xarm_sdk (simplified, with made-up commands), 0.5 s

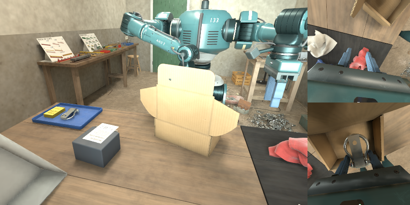R 454 6 132, 1 1 -100, -24 -97 -1, 55. L 543 276 236, 1 1 -100, -99 -11 -1, 44. Base. Camera 1124 121 442, -86 -32 -40, -35 94 1
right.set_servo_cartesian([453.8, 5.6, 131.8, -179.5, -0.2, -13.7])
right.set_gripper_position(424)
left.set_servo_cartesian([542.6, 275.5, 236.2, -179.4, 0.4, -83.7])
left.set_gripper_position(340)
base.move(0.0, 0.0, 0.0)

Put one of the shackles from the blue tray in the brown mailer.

right.set_servo_cartesian([470.9, 73.8, 71.2, -179.3, -0.4, -13.6])
right.set_gripper_position(348)
left.set_servo_cartesian([542.5, 275.5, 236.6, -179.4, 0.4, -83.7])
